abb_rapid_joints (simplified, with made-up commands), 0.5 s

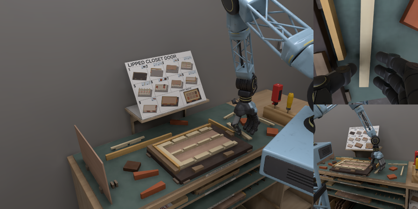R joints 19 56 -26 113 54 22 31, 496 -386 904, -3 -5 -100, -44 -90 6, 36, tips 0 -31 176, 30 29 178, 0 29 179, -30 29 179. Torso joints 699. Base. Camera -25 807 1610, 64 -65 -40, -72 -69 -5
MoveAbsJ [18.9,55.5,-25.5,113.4,53.6,21.9,30.8], v10, fine, tool0;
g_MoveTo 35.8;
Set_thumb [0.0,-30.5,176.1];
Set_index [30.3,28.6,178.5];
Set_middle [0.0,28.5,178.5];
Set_ring [-30.3,28.5,178.6];
Set_torso [699.1];
Set_base [0.0,0.0,0.0];

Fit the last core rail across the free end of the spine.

MoveAbsJ [19.8,57.1,-24.5,112.8,56.1,21.1,28.3], v30, fine, tool0;
Set_thumb [0.0,-29.6,175.9];
Set_index [30.3,27.1,178.4];
Set_middle [0.0,27.1,178.5];
Set_ring [-30.3,27.0,178.5];
Set_torso [699.9];
Set_base [0.1,0.0,0.0];
